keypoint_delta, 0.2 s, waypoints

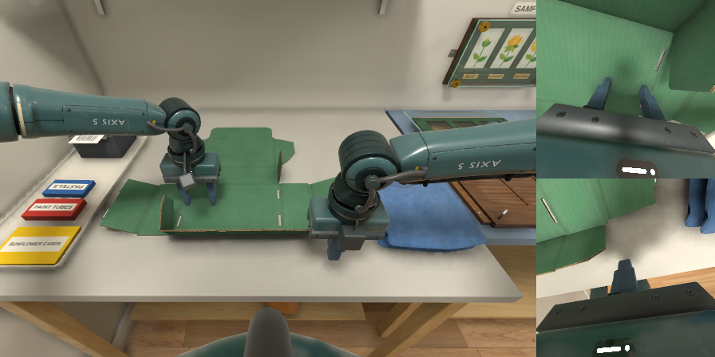R 119 396 242, -1 100 0, 100 1 -1, 0. L -159 420 396, 0 100 0, -100 0 0, 50. Base. Head 0 42. Camera 435, 0 67 74, 100 0 0

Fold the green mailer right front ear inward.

R456510507496499498505499498 L500518500500499499500499497 B500500500
